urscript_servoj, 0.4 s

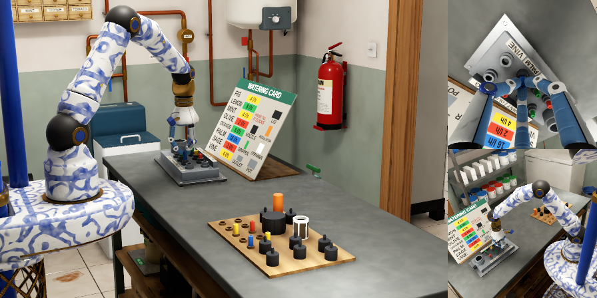R joints -23 31 9 98 -6 52 -68, 471 243 87, 0 0 -100, -22 98 0, 7, tips 0 -11 146, 11 6 146, -9 5 146. Torso joints 540. Base. Camera -233 -1672 620, 39 89 -25, 91 -41 -2
servoj([-0.4097, 0.5366, 0.1593, 1.7128, -0.0965, 0.9016, -1.1832])
rq_move(243)
set_thumb([0.000, -0.011, 0.146])
set_index([0.011, 0.006, 0.146])
set_middle([-0.009, 0.005, 0.146])
set_torso([0.540])
set_base([0.000, 0.000, 0.0000])

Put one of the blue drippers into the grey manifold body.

servoj([-0.4113, 0.5540, 0.1575, 1.7218, -0.1008, 0.8751, -1.1800])
rq_move(255)
set_thumb([0.000, -0.003, 0.142])
set_index([0.001, 0.001, 0.140])
set_middle([0.001, 0.000, 0.140])
